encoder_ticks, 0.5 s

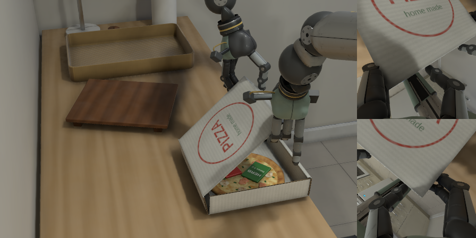R joints 115 40 -120 112 -55 35 -144, 432 -115 194, -29 34 -89, 57 -69 -45, 38, tips 0 -27 142, 23 34 146, 0 28 145, -23 97 134. L joints 111 41 -115 121 -46 22 -114, 420 50 194, -17 -46 -87, -27 -83 49, 36, tips 0 28 143, 23 -35 145, 0 -25 144, -23 -96 134. Torso joints 792. Base. Camera 840 849 791, -18 -81 -56, -97 22 -1
3355,2503,682,3327,1419,2446,415,38,0,-27,142,23,34,146,0,28,145,-23,97,134,3309,2513,743,3421,1520,2300,756,36,0,28,143,23,-35,145,0,-25,144,-23,-96,134,792,0,0,2048

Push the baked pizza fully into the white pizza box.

3379,2451,705,3413,1397,2280,691,61,0,-40,145,23,39,147,0,38,147,-23,102,129,3332,2427,765,3451,1453,2189,982,48,0,35,145,23,-34,147,0,-33,147,-23,-102,129,792,0,0,2048
